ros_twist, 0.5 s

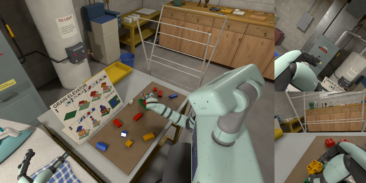R 396 -519 42, 68 -38 -63, -48 -87 0, 16, tips 13 19 105, 13 58 105, 5 38 53. L 508 207 496, 17 -98 -13, -98 -18 3, 81, tips 13 10 103, 18 -89 104, 3 -89 105. Base. Camera 228 335 893, 19 -71 -68, -97 -24 -1

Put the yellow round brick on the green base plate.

right_twist: {linear: {x: 0.003, y: 0.000, z: -0.017}, angular: {x: 0.00, y: 0.00, z: -0.01}}
right_gripper: {position: 0.001}
right_thumb: {thumb_x: 0.000, thumb_y: 0.000, thumb_z: 0.000}
right_index: {index_x: 0.000, index_y: 0.000, index_z: 0.000}
right_middle: {middle_x: 0.000, middle_y: 0.000, middle_z: 0.000}
left_twist: {linear: {x: 0.000, y: 0.000, z: 0.000}, angular: {x: 0.00, y: 0.00, z: 0.00}}
left_gripper: {position: 0.081}
left_thumb: {thumb_x: 0.000, thumb_y: 0.000, thumb_z: 0.000}
left_index: {index_x: 0.000, index_y: 0.000, index_z: 0.000}
left_middle: {middle_x: 0.000, middle_y: 0.000, middle_z: 0.000}
cmd_vel: {linear: {x: 0.000, y: 0.000}, angular: {z: 0.000}}
